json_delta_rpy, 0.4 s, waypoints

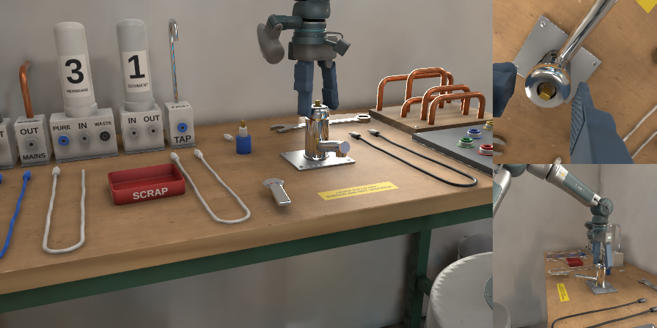R 523 186 115, -4 4 -100, -45 89 6, 62. Camera -399 479 360, 92 -16 -35, -19 -98 -3

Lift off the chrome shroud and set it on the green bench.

{"arm": {"position": {"x": 25.2, "y": 0.6, "z": -0.5}, "rotation": {"roll": -0.2, "pitch": -0.7, "yaw": -49.8}}}
